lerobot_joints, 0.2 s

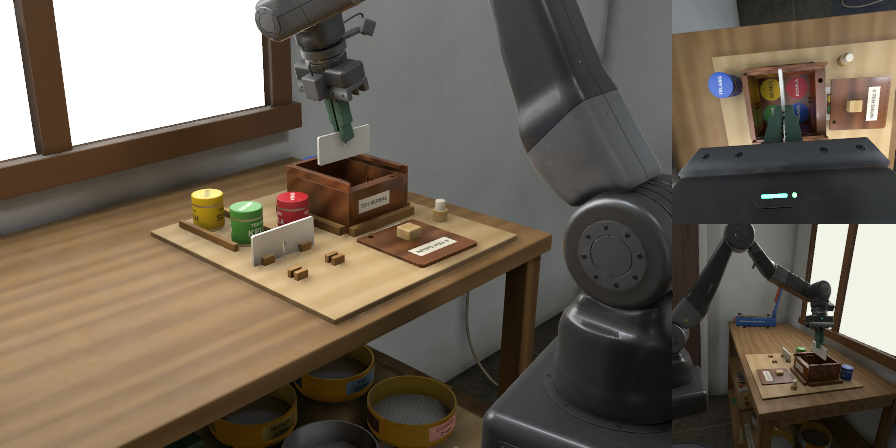R joints 9 39 73 -17 70 97, 588 -202 146, -5 -28 -96, -99 17 0, 3. Torso joints 373. Base. Camera -143 815 474, 55 -75 -36, -81 -59 -1
{"j1.pos": 9.3, "j2.pos": 39.1, "j3.pos": 72.5, "j4.pos": -17.1, "j5.pos": 69.6, "j6.pos": 96.7, "grip.pos": 3, "t1.pos": 373.4, "forward.pos": 0.0, "left.pos": 0.0, "turn_left.pos": 0.0}

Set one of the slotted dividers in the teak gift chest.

{"j1.pos": 9.5, "j2.pos": 39.7, "j3.pos": 73.0, "j4.pos": -17.2, "j5.pos": 68.6, "j6.pos": 96.9, "grip.pos": 0, "t1.pos": 373.4, "forward.pos": -0.1, "left.pos": 0.2, "turn_left.pos": 0.0}
